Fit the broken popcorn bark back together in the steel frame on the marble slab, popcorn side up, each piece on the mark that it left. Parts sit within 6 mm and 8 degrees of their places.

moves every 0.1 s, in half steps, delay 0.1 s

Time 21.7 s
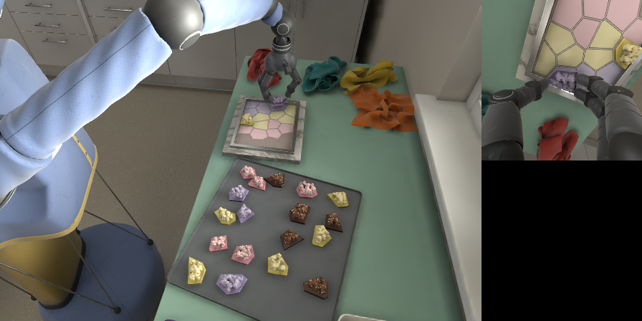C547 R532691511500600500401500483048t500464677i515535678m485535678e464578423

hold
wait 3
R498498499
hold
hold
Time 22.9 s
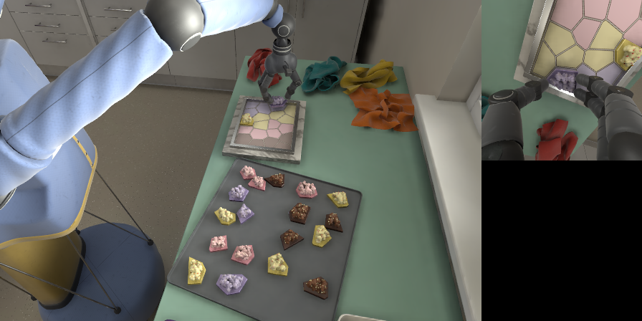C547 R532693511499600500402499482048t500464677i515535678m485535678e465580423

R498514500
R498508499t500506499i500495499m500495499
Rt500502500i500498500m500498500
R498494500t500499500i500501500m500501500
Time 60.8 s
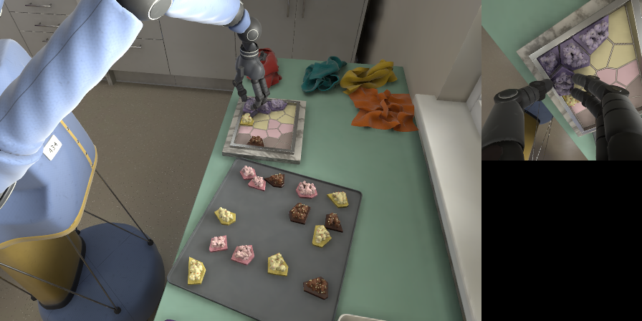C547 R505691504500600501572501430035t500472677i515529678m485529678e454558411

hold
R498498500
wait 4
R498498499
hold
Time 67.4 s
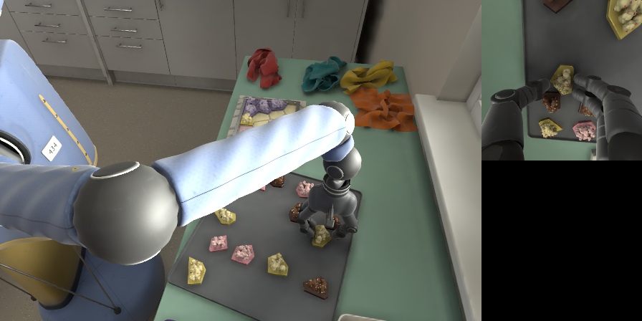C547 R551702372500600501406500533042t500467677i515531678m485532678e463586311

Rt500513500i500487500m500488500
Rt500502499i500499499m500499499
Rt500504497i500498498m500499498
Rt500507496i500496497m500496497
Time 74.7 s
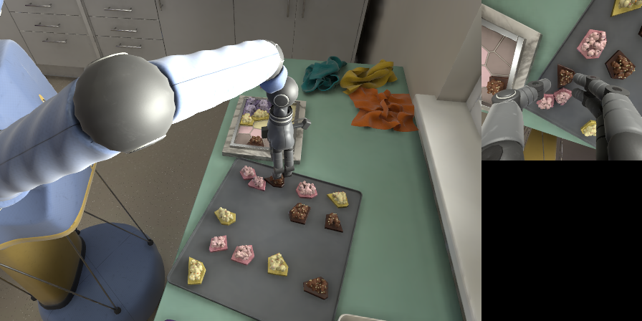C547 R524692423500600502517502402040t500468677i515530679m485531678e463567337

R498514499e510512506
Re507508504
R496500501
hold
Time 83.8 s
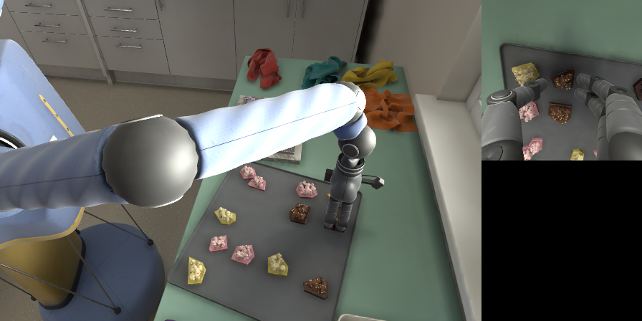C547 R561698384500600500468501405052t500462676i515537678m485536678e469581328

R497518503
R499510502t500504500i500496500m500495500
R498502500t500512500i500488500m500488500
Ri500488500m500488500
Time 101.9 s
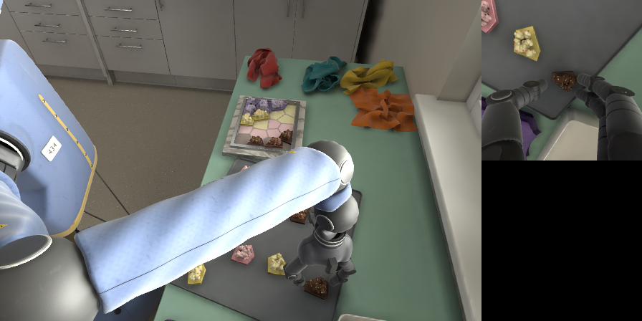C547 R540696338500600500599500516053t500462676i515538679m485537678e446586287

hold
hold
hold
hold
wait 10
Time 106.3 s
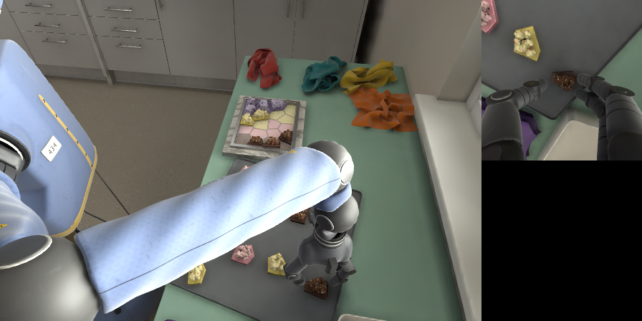C547 R540696338500600500599500516053t500462676i515538679m485537678e446586287

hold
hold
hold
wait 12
R499488502
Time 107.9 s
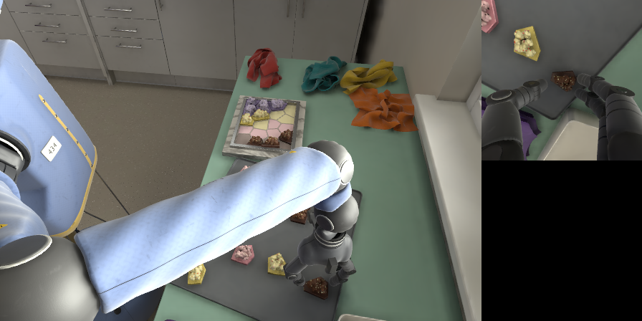C547 R540696338500600500599500516053t500462676i515538679m485537678e446586287

R499480502
R497466503
R496456501
R499458502
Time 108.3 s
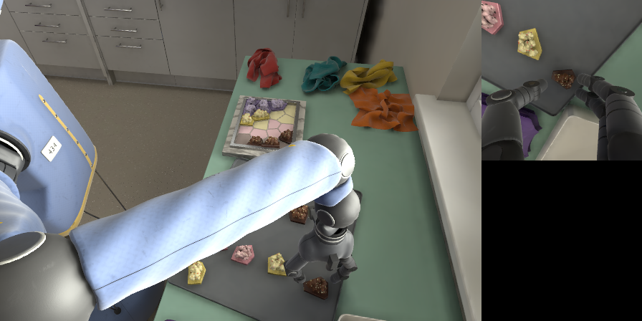C547 R540691338500600500599500516053t500462676i515538679m485537678e446585287

R499472506500498500500
R498486517500490498500e502492510
R493494531500482498500e505492511
R489496554499468496500e510494516
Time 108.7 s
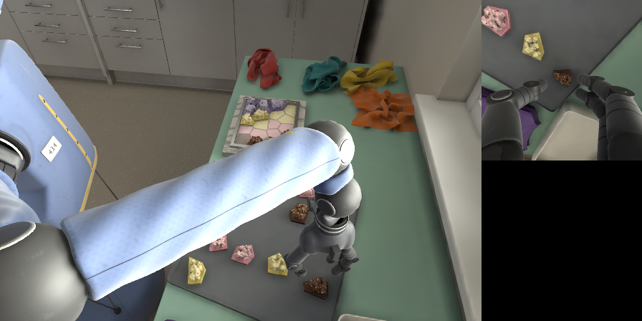C547 R539687341501600500598499521053t500462676i515538679m485537678e445581288

R488496577501452494500e512490522
R486496600500438492500e516486531
R482496618500428492500e520484538
R481498624500424492500e522482546
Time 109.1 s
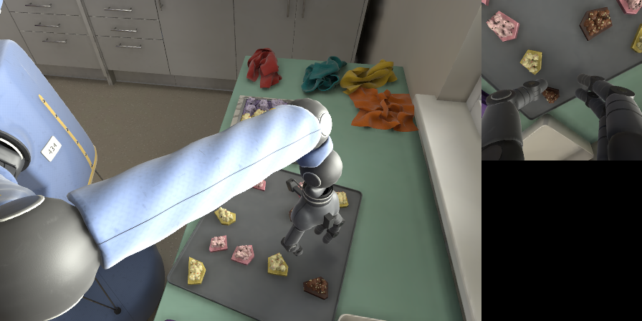C547 R537687360505600501581495558053t500462676i515538679m485537678e447578293

R482498628500420490500e523482552
R481496630497420488500e524480556
R480496628497422488500e531498552
R481498632495420487500e538510553
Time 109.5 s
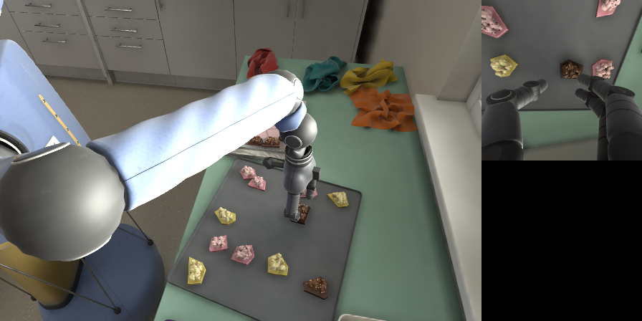C547 R534686388512599503533493594053t500462676i515538679m485537678e452572306

R481500630493418487500e536502563
R482498628493420487500e529486575
R481496630492422485500e522480581
R480496628490424486500e520480588
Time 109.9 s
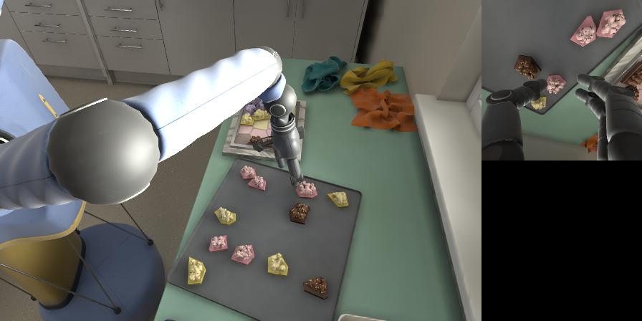C547 R531687416518598506472499596053t500462676i515538679m485537678e459570321

R482498626488424486500e517480593
R483498613488430486500e513482587
R485500598489440488500e510488576
R488504577491454490500e509494560
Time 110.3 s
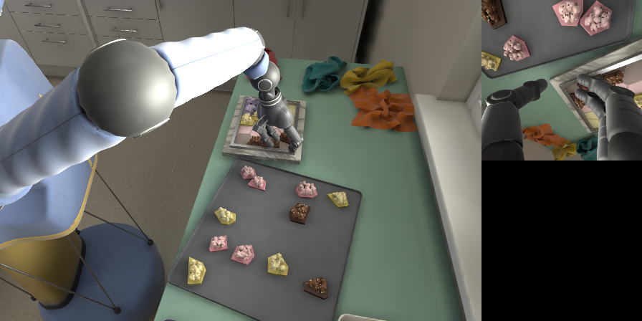C547 R528687443524597508426513566053t500462676i515538679m485537678e463564342

R491508554496468493500e508500541
R495506528499482496500e507504519
R497504511500492498500e508508506
R497504505
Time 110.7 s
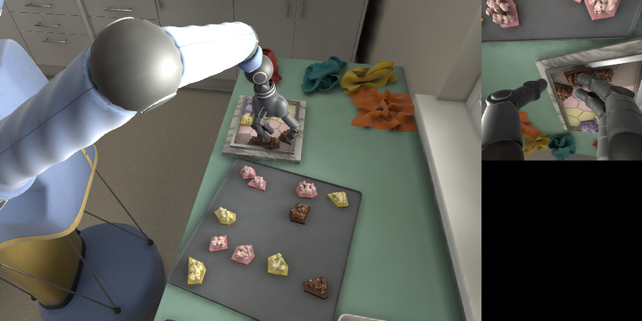C547 R527688453526596510414518548053t500462676i515538679m485537678e464563353

hold
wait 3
Ri500499499m500499499
R498496500t500503500i500496499m500496499
Ri500496500m500496500
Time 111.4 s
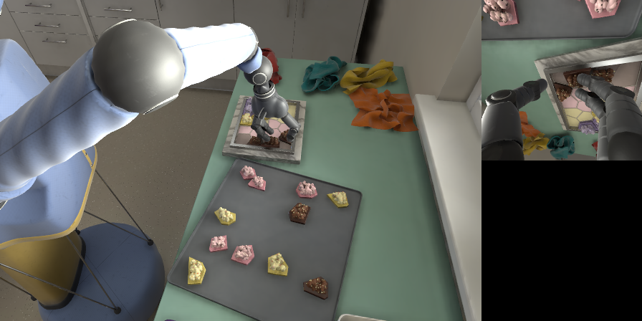C547 R527689453526596510414518548053t500462676i515537678m485537678e464563353

Rt500501500i500499500m500499500
Rt500504500i500497500m500497500
Rt500501500i500499500m500499500
Rt500503500i500497500m500497500
Rt500501500i500499500m500499500
R499496502t500504500i500497500m500497500
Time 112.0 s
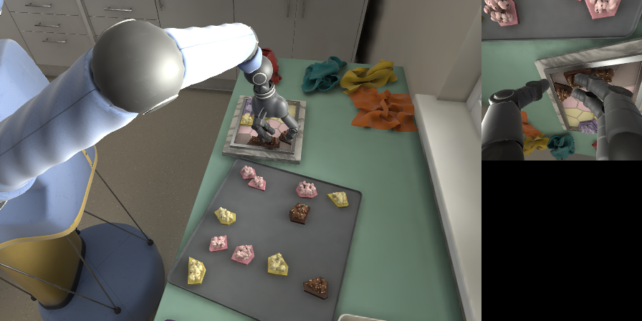C547 R527689453526596510414518548043t500467676i515532678m485532678e464563353

R499494502t500499500i500501500m500500501
R499492502i500501500m500501500
hold
R499494502498494499500
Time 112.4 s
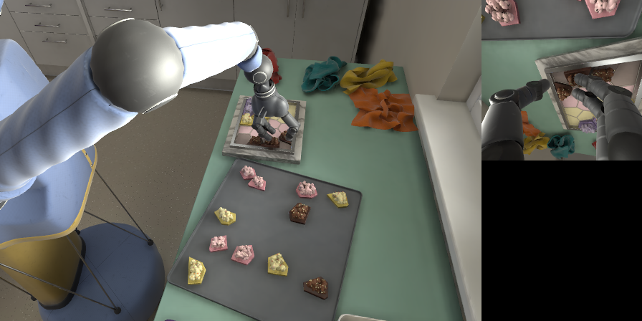C547 R527688453526596510414518548043t500466676i515532678m485532678e464563353

R497496503494484499500
R497498505488472501500
R496498507484458502500e495486536
R495496512478442503500
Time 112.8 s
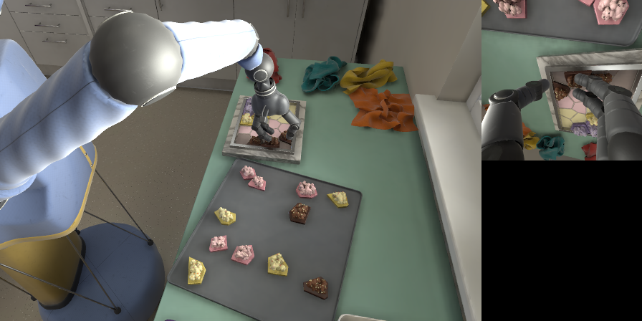C547 R527688454524597508407521532044t500466676i515532678m485532678e463562355

R495496512474428504500
R495496514473418507500e486478567
R495498512474414511500e481476575
R495496514476416512500e479478575
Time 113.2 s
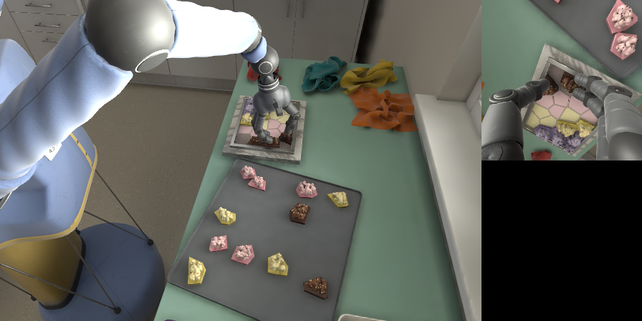C547 R526688456517599501405517472044t500466676i515533678m485533678e460556368

R495498514477416514500e480482577
R495496512479414514500e478484579
R495498514482412517500e476486580
R495498514484414518500
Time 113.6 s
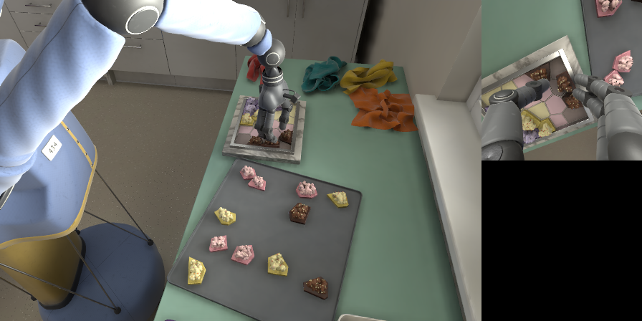C547 R525688458508599492443498418044t500466676i515533678m485533678e455550385

R495496512484414520500
R495498512485416522500
R493498514487414524500
R495498514492420525500e484512570
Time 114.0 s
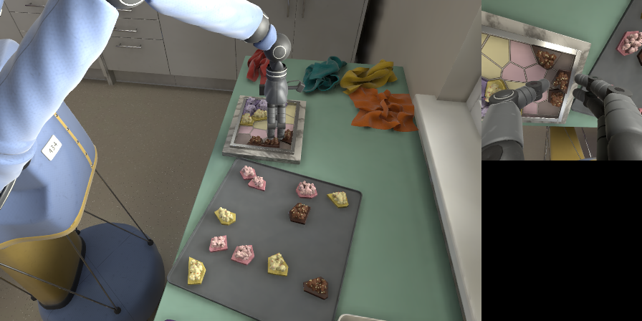C547 R524688461500599484506484402044t500466676i515533678m485533678e449548403

R496500509494428524500e502522549
R496502507495440520500e512528534
R496506507496456516500e514526525
R497506505498472509500e513522518
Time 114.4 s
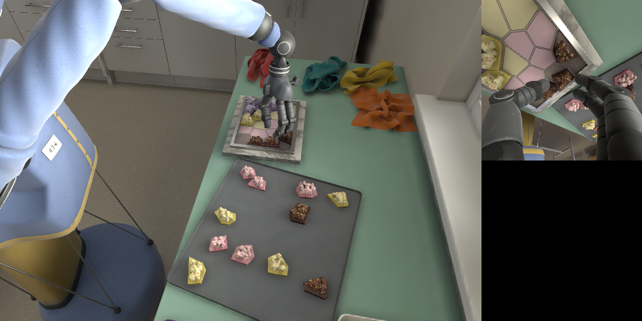C547 R523689462493597477556485419044t500466676i515533678m485533678e447550414

R499506502499486504500e515518509
R496506501
Re516516498
hold
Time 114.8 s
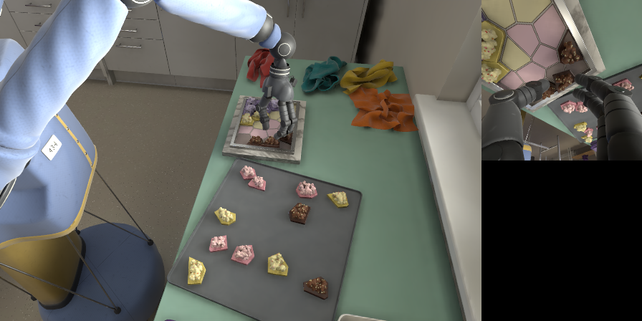C547 R523690463492597476564487425044t500466676i515533678m485533678e449553415

hold
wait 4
R498498500
R498500500
hold
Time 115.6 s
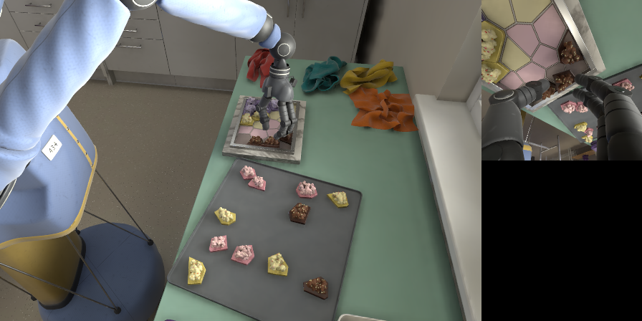C547 R523690463492597476564486424044t500466676i515533678m485533678e450554414

hold
hold
R498504500493502498500t500501500i500499500m500499500e508520523
R498512500487506497500t500504499i500497499m500497499
R496520501t500501500i500499500m500499500e514530525
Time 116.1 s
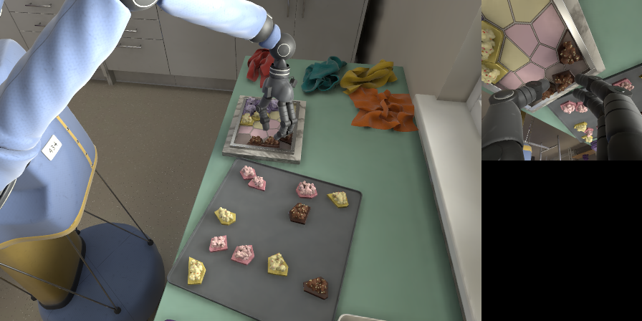C547 R523691462493596474564485424044t500466676i515532678m485532678e450555416

R497522497t500503500i500497500m500497500e523526501
R498518492t500500501i500500501m500500501e523524492
R497510497t500504500i500497500m500497500e519520493
Rt500506500i500494500m500494500e514514499
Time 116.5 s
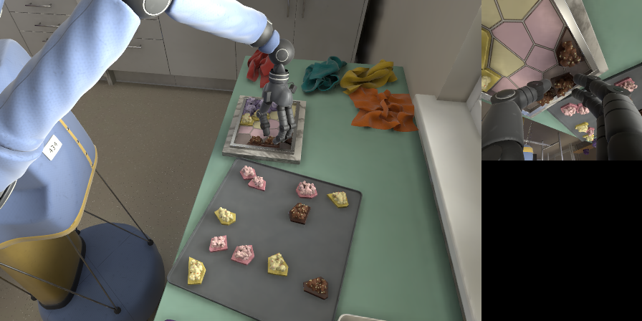C547 R523696461492595471562482424039t500469676i515530678m485530678e453559417

R496498501t500512500i500488500m500488500
Rt500507500i500493500m500493500
Rt500501499i500499499m500501499
Rt500504497i500497497m500499498
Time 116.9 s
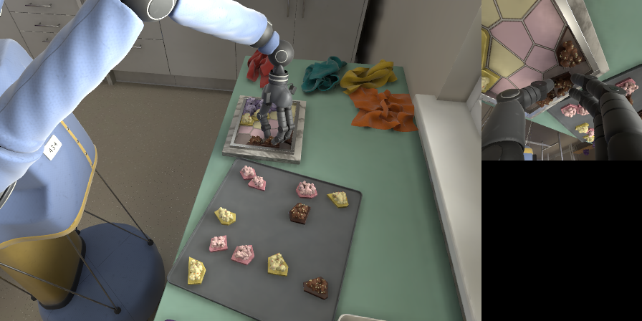C547 R523696462493595471562481424029t500474677i515526679m485525679e455560416

Rt500506497i500496498m500497498
R498494500e507510502
R498488500t500507498i500494499m500495499e510512498
R498476500e510508491
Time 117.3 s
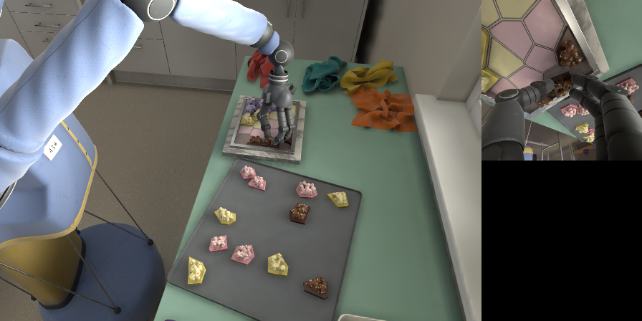C547 R523696461492595471562481424028t500475676i515526678m485525677e455560415

R498464500t500504499i500494498m500496499e510504489
R498458500t500501500i500497499m500498500e509504485
R500458500502500500500t500501500i500498500m500498500e515506476
R509470496512502497500t500502500e530510437
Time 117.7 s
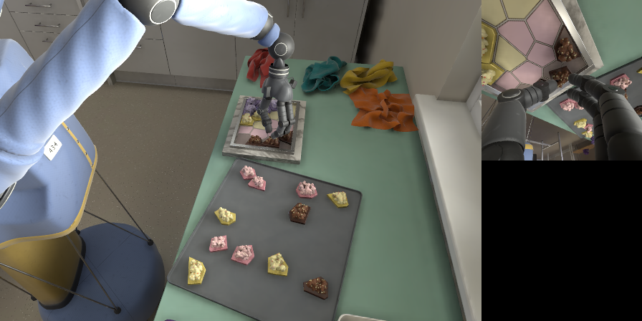C547 R523690461493595471562482424018t500480674i515520676m485521677e456560411

R515484492516504498500t500500502i500499502m500498501
R509496494510504500500t500500502i500498501
Rt500500502i500497501m500498501
Rt500501500i500499500m500499500
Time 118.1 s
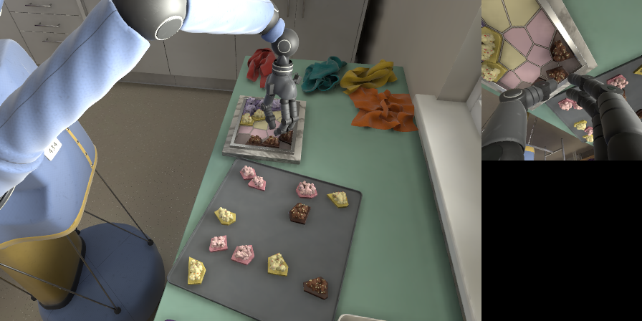C547 R526686460494598479560487421016t500481676i515519678m485519678e460560399

hold
Rt500502500i500499500m500499500
R498498500t500502500
Rt500497500i500503500m500503500
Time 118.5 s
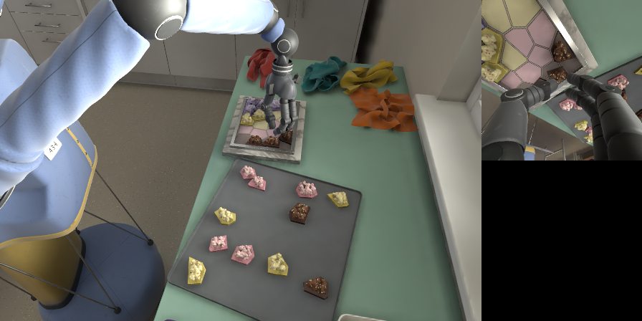C547 R525686460494598479560487421014t500482676i515518678m485518678e460560399

Rt500489500i500510500m500510500
Rt500485500i500513500m500513500
hold
hold
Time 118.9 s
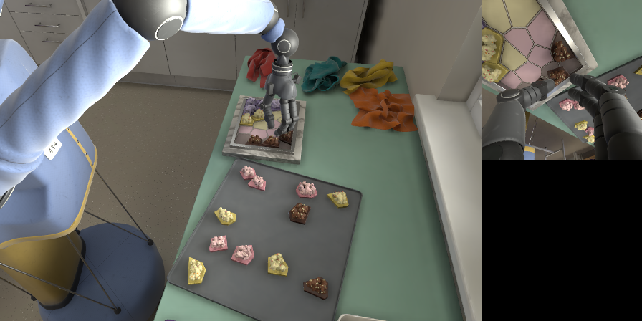C547 R525686460494598479560487421030t500473676i515525678m485526678e460560399

hold
Ri500501500
hold
R497498503500502500500
R497498505500504502500
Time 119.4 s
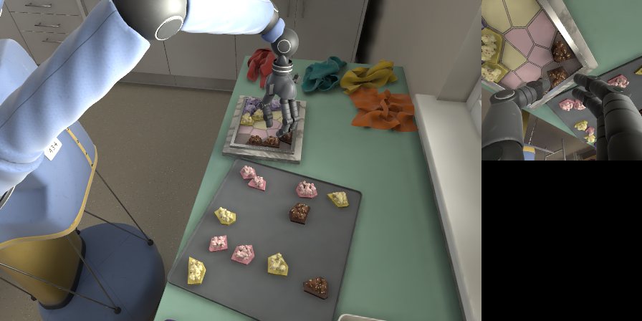C547 R525686460494598479560487421041t500467676i515531678m485531678e460560399

R496502507501504504500
R494506510501506506500
R494512508501506504500
R495516505503504503500
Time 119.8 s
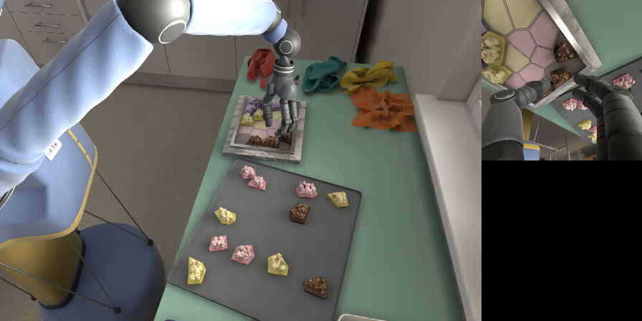C547 R525687462490598481557490418041t500467676i515531678m485531678e462562399

R497516505
R499512502500502500500
R497506503
hold
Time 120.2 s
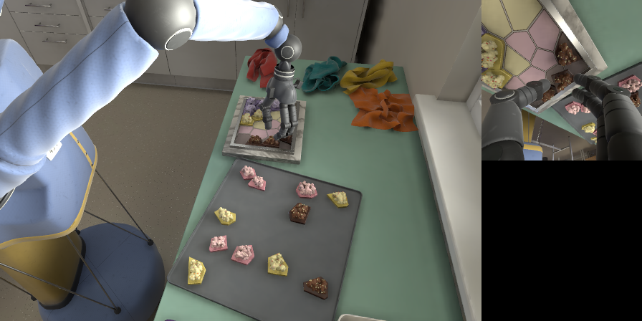C547 R525691462488598482555491417041t500467676i515531678m485531678e464565399

R498500500
hold
R498498500
hold
hold
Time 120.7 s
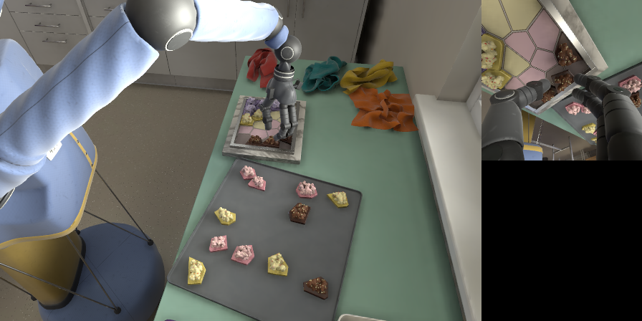C547 R525691462488598482555491417041t500467676i515531678m485531678e464565399

R496504501500500502500
R496512501
R496518499
R495520497
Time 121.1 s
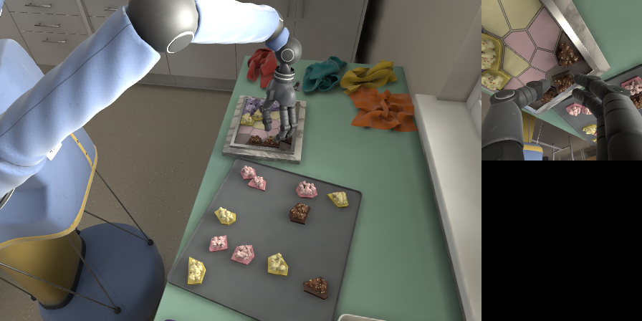C547 R524693462487598482555492417041t500467676i515531678m485531678e465566399

R495516497
R496510499t500504500i500496500m500496500
Rt500511500i500488500m500489500
Rt500511500i500488500m500489500
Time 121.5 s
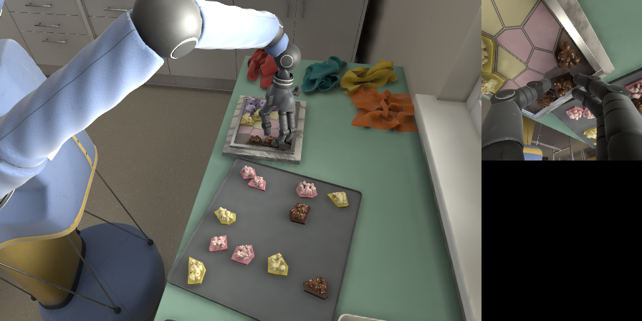C547 R524697461487598482555492417037t500469676i515529678m485529678e466568397

Rt500504500i500498500m500497500
Rt500501499i500500499m500500499
Rt500505497i500497497m500498498
Rt500506497i500495498m500496498
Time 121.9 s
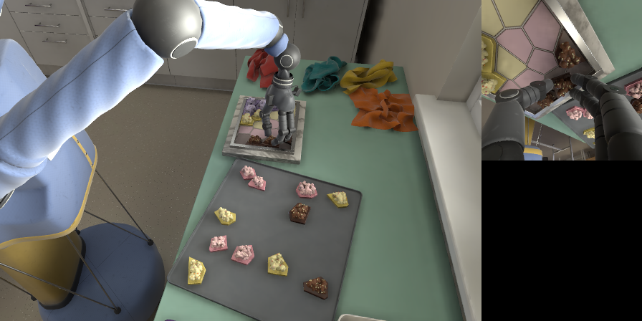C547 R524697462487598482555492417031t500473677i515526679m485526678e466568397

R498496500
R500494500t500507498i500494499m500494499
R504492501502500500500
R510494500505500497500
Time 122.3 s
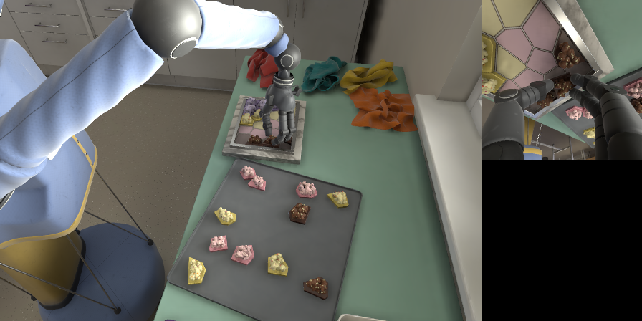C547 R524696461487598482555492417029t500474676i515525678m485525678e466568397

R513496495511500493500
R514496490516500490500
R516496490519498487500
R516496490519498487500
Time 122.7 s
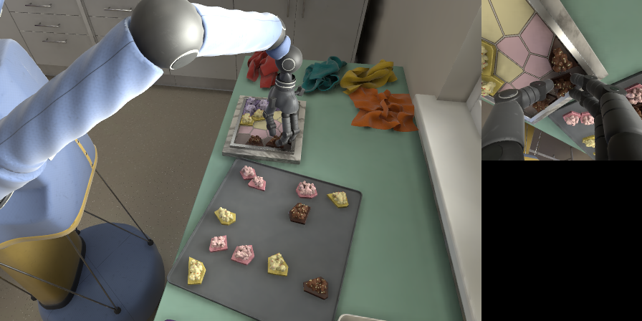C547 R528696460493599491555496417029t500473676i515525678m485525678e468568388

R513496493514500490500
R509498496509500494500
hold
R499498502502500500500
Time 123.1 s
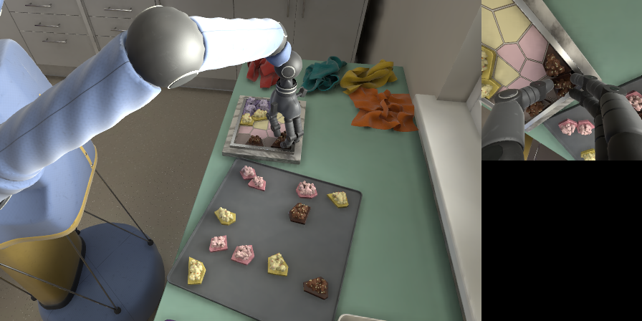C547 R531696458500600500556500417029t500473676i515525678m485525678e469568375

hold
hold
R501500498504500501500
R505500495511502501500
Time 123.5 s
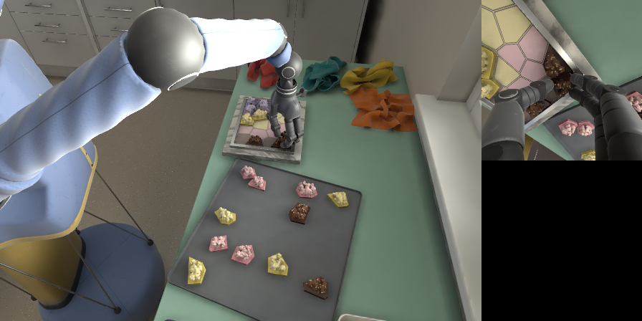C547 R531696459500600501556501417029t500473676i515525678m485525678e469568374

R504500493511502501500
R503500497t500505499i500496499m500496499
R500498502502500500500t500502500i500498500m500499500
R497496505t500499500i500501500m500501500
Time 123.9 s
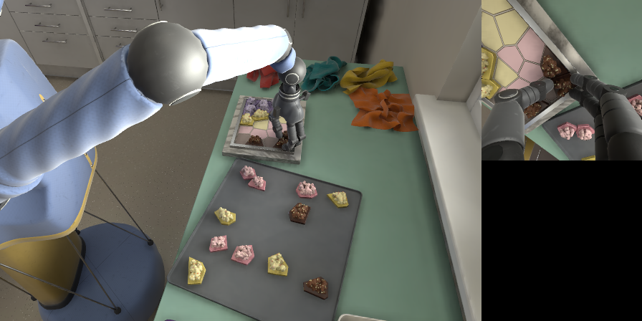C547 R532697457499600507555506417030t500473676i515525678m485525678e470570367

R497490503t500498500i500502500m500502500
R498484500i500502500m500502500
R498476500
R498470500i500502500m500502500
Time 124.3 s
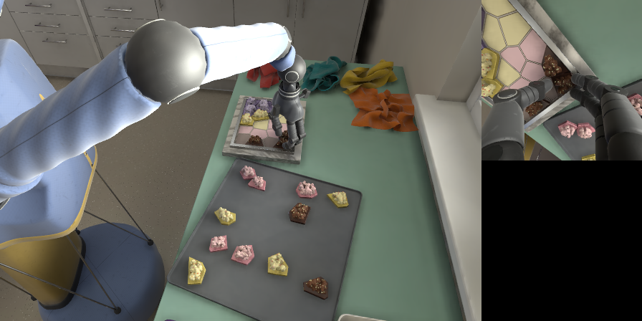C547 R532694457499600507555506417034t500471676i515527678m485527678e470570367

R499476502t500499500
R499486502
R499492502
hold
